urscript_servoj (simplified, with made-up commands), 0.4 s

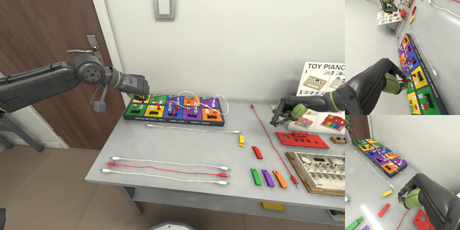R joints 108 78 -100 98 116 -60 1, 469 -326 134, -14 34 -93, 93 37 0, 0, tips 14 39 123, 18 50 125, 6 44 69, -10 41 60, -21 40 55. L joints 104 58 -94 107 94 -46 -38, 539 177 154, 54 8 -84, -19 98 -3, 0, tips 15 -36 125, 17 -56 126, 6 -45 64, -10 -43 57, -21 -42 52. Torso joints 241. Base. Head 6 42. Camera 105 7 467, 74 7 -67, 10 -100 0
right: servoj([1.8862, 1.3549, -1.7427, 1.7073, 2.0201, -1.0553, 0.0232])
right: rq_move(255)
right: set_thumb([0.014, 0.039, 0.123])
right: set_index([0.018, 0.050, 0.125])
right: set_middle([0.006, 0.044, 0.069])
right: set_ring([-0.010, 0.041, 0.060])
right: set_little([-0.021, 0.040, 0.055])
left: servoj([1.8102, 1.0082, -1.6339, 1.8697, 1.6327, -0.8102, -0.6651])
left: rq_move(254)
left: set_thumb([0.015, -0.036, 0.125])
left: set_index([0.017, -0.056, 0.126])
left: set_middle([0.006, -0.045, 0.064])
left: set_ring([-0.010, -0.043, 0.057])
left: set_little([-0.021, -0.042, 0.052])
set_torso([0.241])
set_base([0.000, 0.000, 0.0000])
set_head([0.0998, 0.7331])

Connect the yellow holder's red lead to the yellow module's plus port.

right: servoj([1.8803, 1.3042, -1.7361, 1.8222, 1.9173, -0.9835, 0.2300])
right: set_thumb([0.014, 0.043, 0.122])
right: set_index([0.018, 0.051, 0.125])
left: servoj([1.7321, 0.9463, -1.5861, 1.6109, 1.7719, -0.8259, -0.9321])
left: rq_move(255)
left: set_thumb([0.016, -0.045, 0.122])
left: set_index([0.018, -0.047, 0.123])
left: set_middle([0.006, -0.045, 0.065])
left: set_little([-0.022, -0.042, 0.052])
set_base([0.000, 0.000, 0.0001])
